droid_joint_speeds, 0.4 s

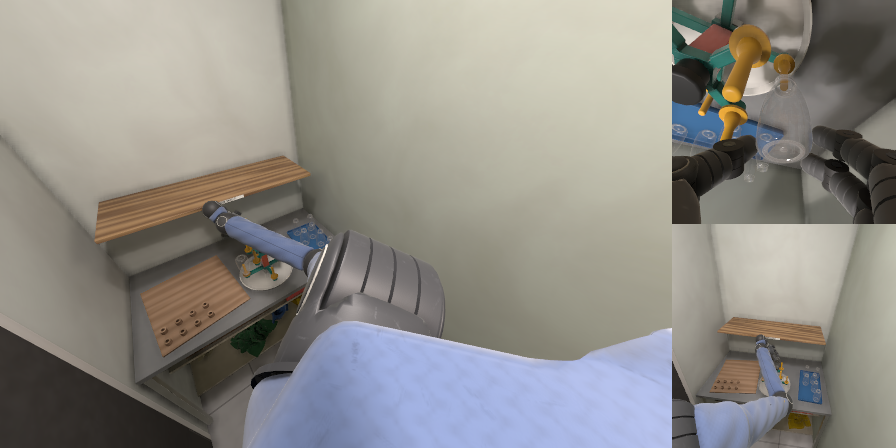R joints 20 41 1 78 16 -103 -15, 711 -869 1006, -14 -54 -83, 95 -30 3, 47, tips 0 -37 176, 15 36 178, -15 28 178. Torso joints 931. Base. Head -77 38. Camera 75 -94 1759, 18 -76 -62, -97 -23 0

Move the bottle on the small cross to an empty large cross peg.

[-0.02, -0.07, -0.02, -0.14, 0.01, 0.17, 0.04, 0.79, 0.000, 0.000, 0.000, 0.000, 0.000, 0.000, 0.000, 0.000, 0.000, 0.000, 0.000, 0.000, 0.000, 0.00, 0.00]
